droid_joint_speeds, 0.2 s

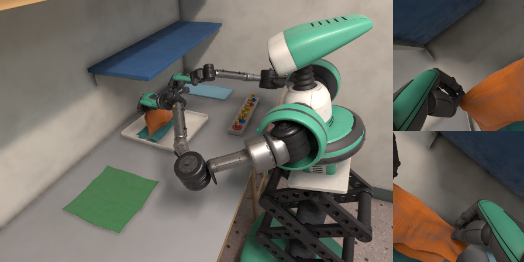R joints 76 41 -56 101 24 -59 54, 703 -124 156, 49 11 -87, 87 6 50, 0, tips 15 39 126, 22 54 127, 4 53 128, -12 47 121, -28 49 109. L joints 81 34 -63 97 20 -59 59, 709 69 157, 51 -12 -85, -85 8 -52, 0, tips 15 -52 119, 23 -59 125, 4 -57 125, -12 -51 122, -28 -54 109. Torso joints 151. Base. Camera -2 900 760, 41 -72 -56, -88 -46 -5

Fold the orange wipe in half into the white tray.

[0.11, -0.24, -0.02, -0.53, -0.08, 0.33, -0.13, 1.00, 0.000, 0.000, 0.000, 0.000, 0.000, 0.000, 0.000, 0.000, 0.000, 0.000, 0.000, 0.000, 0.000, 0.000, 0.000, 0.14, -0.25, -0.07, -0.59, -0.03, 0.35, -0.10, 1.00, 0.000, 0.000, 0.000, 0.000, 0.000, 0.000, 0.000, 0.000, 0.000, 0.000, 0.000, 0.000, 0.000, 0.000, 0.000, -0.002, 0.000, 0.000, 0.00]
